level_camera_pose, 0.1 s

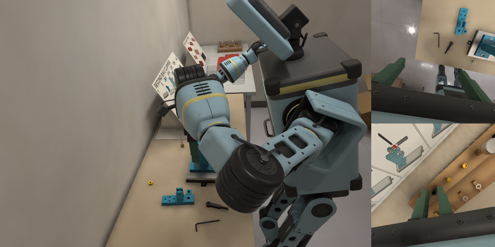R 60 802 1442, -17 98 14, 62 0 78, 19. L -14 469 645, 2 100 -1, 15 1 99, 110. Base. Camera 851, -6 52 86, 99 11 0
R515700611483598514562500578019 L497617411502600499515501599110 B500500500

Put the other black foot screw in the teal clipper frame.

R515702611
